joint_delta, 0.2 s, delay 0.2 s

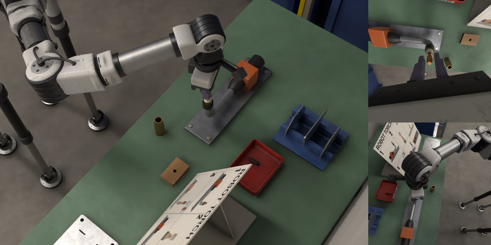R joints 39 102 -80 85 -78 100 -146, 795 47 183, 0 1 -100, 24 -97 -1, 22. Torso joints 572. Camera 1166 -556 1265, -30 40 -87, 83 55 -3

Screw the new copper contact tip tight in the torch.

R498489512499490511277500
